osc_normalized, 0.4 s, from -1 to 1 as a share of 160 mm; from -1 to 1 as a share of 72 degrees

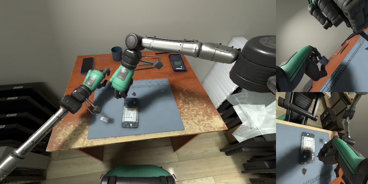R 449 59 843, 13 4 -99, -84 54 -9, 0, tips 12 38 124, 21 48 122, 4 55 123, -9 33 67, -19 34 62. L 570 159 825, 73 -26 -63, -52 38 -76, 10, tips 17 -29 107, 18 -65 108, 6 -43 74, -10 -40 66, -21 -40 60. Base. Head 0 44. Camera 148 0 1258, 60 0 -80, 0 -100 0

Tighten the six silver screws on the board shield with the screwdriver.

[0.001, -0.004, -0.004, 0.000, 0.000, -0.021, 0.99, 0.000, 0.000, 0.000, 0.000, 0.000, 0.000, 0.000, 0.000, 0.000, 0.000, 0.000, 0.000, 0.000, 0.000, 0.000, 0.000, 0.000, 0.000, 0.000, 0.000, 0.000, 0.78, 0.000, 0.000, 0.000, 0.000, 0.000, 0.000, 0.000, 0.000, 0.000, 0.000, 0.000, 0.000, 0.000, 0.000, 0.000, 0.000, 0.000, 0.000, 0.000, 0.000]
